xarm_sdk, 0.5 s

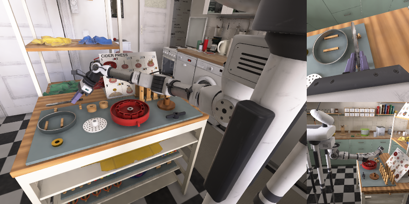R 841 455 67, -5 69 -72, 100 7 0, 13. Base. Camera 31 349 477, 79 -37 -49, -39 -92 5
arm.set_servo_cartesian([840.9, 455.5, 66.8, -179.8, -43.6, 94.1])
arm.set_gripper_position(101)
base.move(0.0, 0.0, 0.0)

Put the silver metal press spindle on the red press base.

arm.set_servo_cartesian([800.8, 388.8, 149.6, -180.3, -24.0, 120.4])
arm.set_gripper_position(0)
base.move(-0.2, 0.0, 0.0)
